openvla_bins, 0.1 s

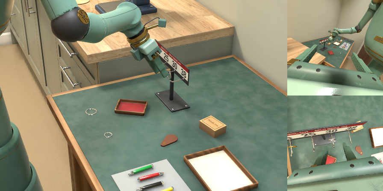R 53 -78 1519, 50 74 45, 41 25 -88, 48. L -428 -416 1679, 78 39 -50, -63 42 -66, 110. Camera 874, 0 -85 -52

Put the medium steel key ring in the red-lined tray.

132 129 131 128 129 128 111 128 128 128 128 128 128 255
